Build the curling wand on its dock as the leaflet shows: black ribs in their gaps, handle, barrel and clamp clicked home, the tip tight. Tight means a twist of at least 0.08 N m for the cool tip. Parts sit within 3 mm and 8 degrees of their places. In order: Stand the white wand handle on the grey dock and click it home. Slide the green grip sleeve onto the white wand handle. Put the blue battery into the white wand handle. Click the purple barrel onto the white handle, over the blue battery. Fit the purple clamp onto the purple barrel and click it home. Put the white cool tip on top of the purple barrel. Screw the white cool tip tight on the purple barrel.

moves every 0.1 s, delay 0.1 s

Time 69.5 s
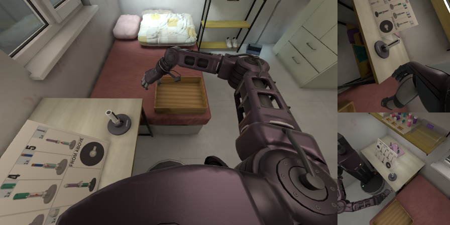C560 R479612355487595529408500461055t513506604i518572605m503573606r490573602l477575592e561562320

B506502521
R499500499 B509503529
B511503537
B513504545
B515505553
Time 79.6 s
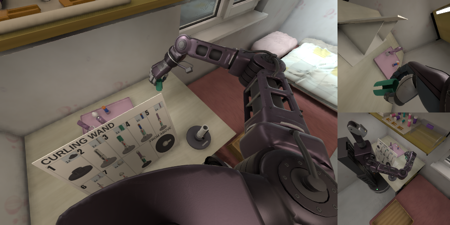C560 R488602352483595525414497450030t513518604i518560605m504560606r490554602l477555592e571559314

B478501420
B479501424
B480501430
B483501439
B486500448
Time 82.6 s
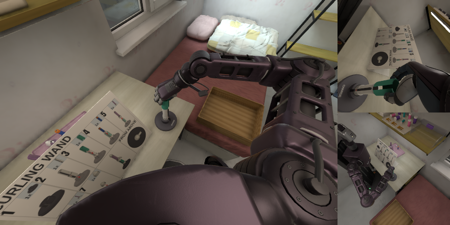C560 R497598321484595527412498453030t513518604i518560605m503560605r490554602l477555592e587554307

R498505499
R499507500
R499509500
R499510499
R499511499
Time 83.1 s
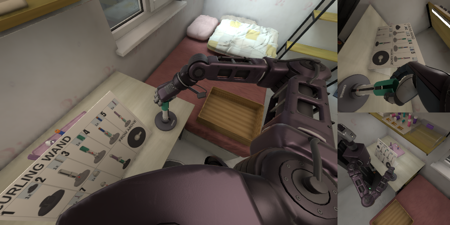C560 R496601321485595526411498455030t513518604i518560605m503560605r490554602l477555592e586556307

R499513499
R499517499
R499522499
R500524499
R500526499
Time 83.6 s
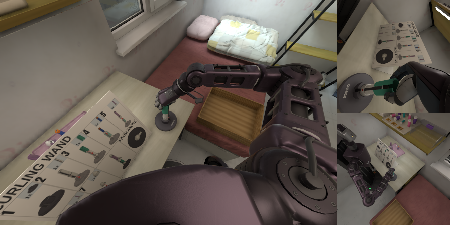C560 R496610321485595526411498455030t513518604i518560605m503560605r490554602l477555592e586559307

R499523499
R499520499
R499513499
R499508500
R499503500
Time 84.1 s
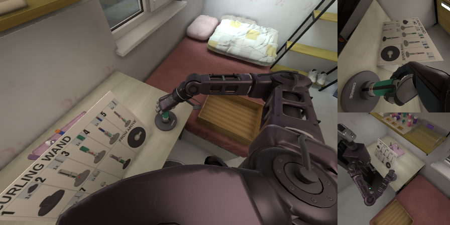C560 R496620321485595526411498455030t513518604i518560605m503560605r490554602l477555592e585565306

hold
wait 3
Rt501507499i500495499m500497499
Rt500499500i500499500m500499500
Rt500498500i500502500m500502500r500502500l500502500
Rt500496500i500505500m500505500r500505500l500505500
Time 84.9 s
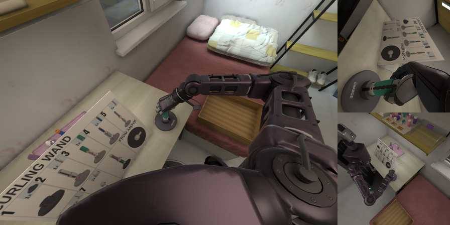C560 R496620321485595526411498455032t513516604i518560605m503560605r490554602l477555592e585565306

Rt500491500i500511500m500512500r500512500l499515500
Rt500490500i500511500m500512500r500517500l499518500
Rt500493500i499508500m500508500r500515500l500514500
R499500499l501506499
hold
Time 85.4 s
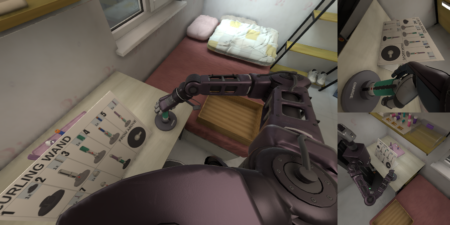C560 R496620321485595526411498455053t513507605i518572606m503572606r490570603l475574592e585565306

hold
R500497498
R501491497
R502484495e506490498
R502478493e507486498
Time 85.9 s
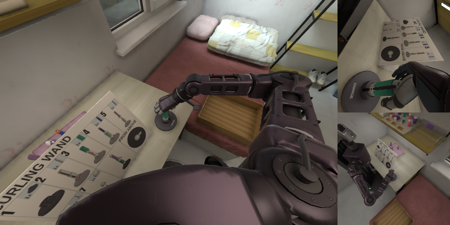C560 R497619321485595526411498455054t513506604i517573606m503572606r490573602l477575591e586565306

R500474497500499501500
R497471506499499503500
R493471516498498505500
R490474523497497506500
R484480532497499505500
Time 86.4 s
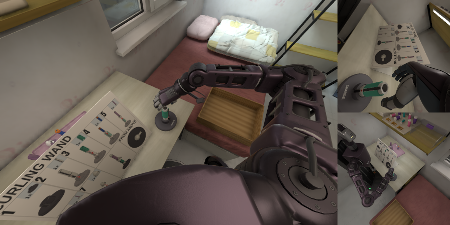C560 R496607322481595525411495454054t513506604i517573606m503572606r490573602l477575591e587559306

R477488540497502504500
R471497546498504502500
R469505548500506500500e462504521
R470510544501507499500e462501519
R474510537501507499500
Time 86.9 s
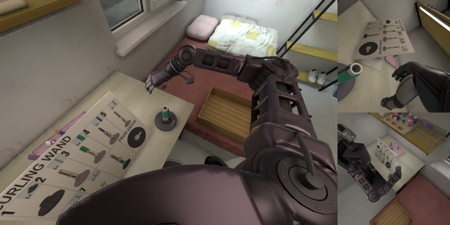C560 R485602342477595521411487457054t513506604i517573606m503572606r490573602l477575591e574560314

R482508525501505499500
R490505514501503499500
R496502505
hold
R499500500
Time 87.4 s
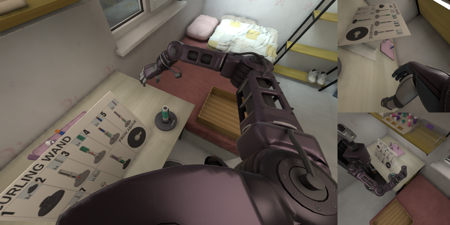C560 R478605353479595523408489463054t513506604i517573606m503572606r490573602l477575591e563561319

hold
hold
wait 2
B501499505
B504498514
B507497525
